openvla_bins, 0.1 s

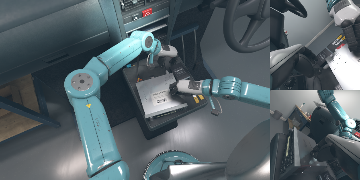R 171 12 781, -31 23 92, -90 -39 -21, 0, tips 14 49 121, 21 51 126, 7 50 124. L 147 -116 819, 10 43 90, -94 34 -6, 29, tips 15 -25 124, 21 -69 126, 4 -69 126. Base. Camera 804, -7 -37 -93

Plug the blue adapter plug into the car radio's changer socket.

128 128 128 128 128 128 0 128 128 128 128 128 128 128 128 128 120 131 124 133 127 130 64 128 125 128 128 131 128 128 131 128 128 128 128
